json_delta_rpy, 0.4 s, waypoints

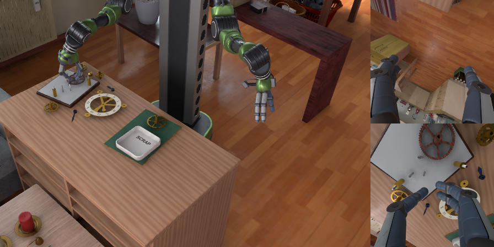R 563 -229 908, -3 2 -100, -76 65 4, 15, tips 0 -17 145, 12 15 146, -12 15 146. L 532 686 1057, 33 34 -88, -94 6 -33, 126, tips 0 75 145, 12 -74 147, -12 -74 147. Base. Camera 1766 919 2073, -68 -31 -67, -46 89 4

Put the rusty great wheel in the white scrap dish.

{"right": {"position": {"x": -74.8, "y": -53.6, "z": 3.9}, "rotation": {"roll": 1.0, "pitch": 1.2, "yaw": 0.3}, "thumb": {"thumb_x": 0.0, "thumb_y": 1.0, "thumb_z": 0.0}, "index": {"index_x": 0.0, "index_y": 0.9, "index_z": 0.8}, "middle": {"middle_x": 0.0, "middle_y": 0.0, "middle_z": 0.6}}, "left": {"position": {"x": 0.0, "y": 0.3, "z": -0.1}, "rotation": {"roll": -0.1, "pitch": 0.0, "yaw": 0.0}}, "base": {"forward": 0.0, "left": 0.1, "turn_left": 0.0}}
